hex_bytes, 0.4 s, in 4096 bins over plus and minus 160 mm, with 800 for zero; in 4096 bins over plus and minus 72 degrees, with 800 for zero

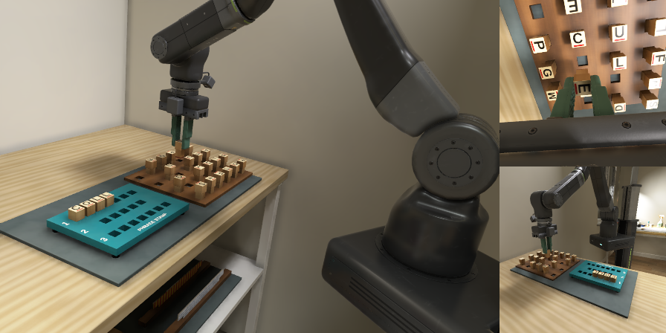R -130 302 946, 0 100 0, 89 0 -46, 19. Base. Camera 403, 5 34 94, 99 -13 0

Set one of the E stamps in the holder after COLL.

5EA833778802804B8DFFF800800800
